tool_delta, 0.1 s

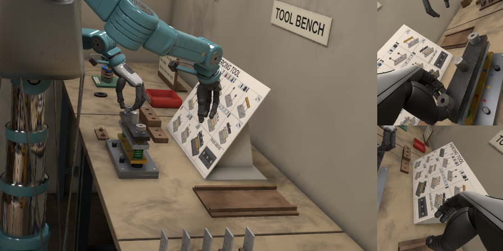R 104 468 1562, 0 100 0, 40 0 92, 39, tips 15 20 124, 24 74 125, 6 74 125. L -130 543 1821, 0 100 0, -97 0 23, 22, tips 15 -28 124, 24 -65 125, 6 -65 125. Base. Camera 1520, 4 31 95, 99 -12 0

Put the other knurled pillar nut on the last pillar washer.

R500500500500500500499t500500500i500500500m500500500 L500500502500500500485t501489497i499506498m501506498
